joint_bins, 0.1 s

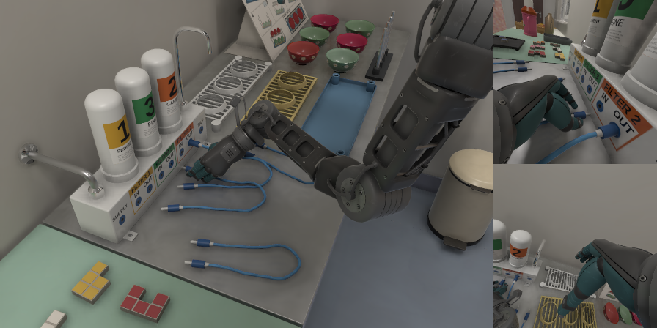R joints 78 25 -68 123 46 -116 94, 461 -33 406, 8 5 -100, 96 -26 7, 96, tips 15 -12 123, 21 106 124, 4 106 125, -13 107 122. L joints 9 8 -39 83 -45 -82 150, 545 170 19, 72 0 -70, 0 -100 0, 12, tips 14 -28 125, 16 -66 126, 6 -44 74, -10 -40 66. Torso joints 449. Base. Camera 94 859 737, 31 -69 -65, -91 -41 0

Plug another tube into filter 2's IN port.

128 128 128 128 128 128 128 255 128 128 128 128 128 128 128 128 128 128 128 128 128 127 128 126 128 129 129 32 128 128 128 128 128 128 128 128 128 128 128 128 128 128 128 128
